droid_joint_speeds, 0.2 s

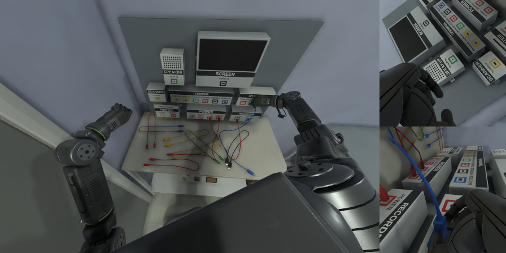R joints 23 59 -8 43 115 -59 -136, 522 -612 1062, 64 -26 -72, 42 91 5, 5, tips 17 27 91, 15 50 91, 5 38 52, -8 37 47, -18 35 42. L joints 11 2 -6 129 33 -61 -102, 540 97 1255, 98 6 -17, -6 100 0, 10, tips 14 -23 90, 14 -56 91, 6 -36 62, -8 -33 55, -18 -33 50. Torso joints 931. Base. Head -22 52. Camera 119 -28 1595, 57 -23 -79, -37 -93 0

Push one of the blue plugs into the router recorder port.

[0.09, -0.04, -0.02, -0.09, -0.03, 0.00, -0.05, 1.00, 0.000, 0.000, 0.000, 0.000, 0.000, 0.000, 0.000, 0.000, 0.000, 0.000, 0.000, 0.000, 0.000, 0.000, 0.000, 0.01, 0.00, 0.00, -0.01, 0.00, 0.00, 0.00, 0.87, 0.000, 0.000, 0.000, 0.000, 0.000, 0.000, 0.000, 0.000, 0.000, 0.000, 0.000, 0.000, 0.000, 0.000, 0.000, 0.000, 0.000, 0.000, 0.00, 0.00, 0.00]
